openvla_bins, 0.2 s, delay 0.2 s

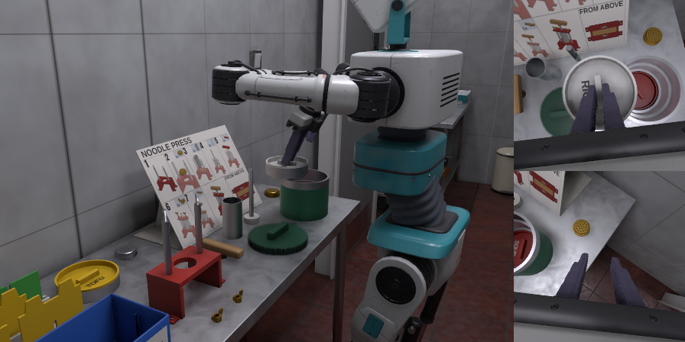R 192 -125 1643, -46 84 28, 5 -29 95, 40. L 92 -32 1348, -34 82 47, 54 -24 80, 12. Base. Camera 564, -1 -96 -29

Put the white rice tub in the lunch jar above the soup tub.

128 128 128 128 128 128 80 147 128 154 128 152 135 1 128 128 128
